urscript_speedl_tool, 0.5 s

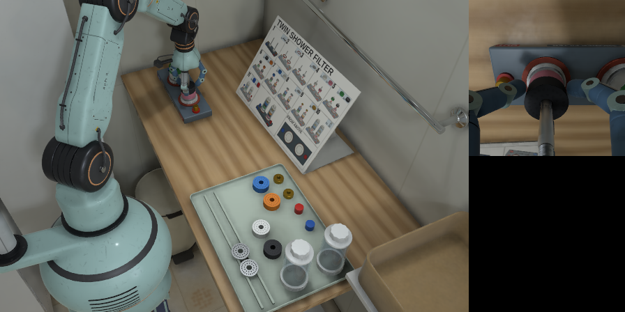R -144 1011 1205, 0 100 0, 9 0 100, 50, tips 0 -34 146, 29 16 146, -28 16 146. Base. Camera 1950, 1 75 66, 100 -1 0

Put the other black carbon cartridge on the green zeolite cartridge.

speedl(in_tool([0.000, 0.000, -0.026, 0.00, 0.00, 0.00]), a=5)
rq_move(147)
set_thumb([0.000, 0.000, 0.000])
set_index([0.002, 0.003, 0.000])
set_middle([0.000, 0.000, 0.000])
set_base([0.000, 0.000, 0.000])
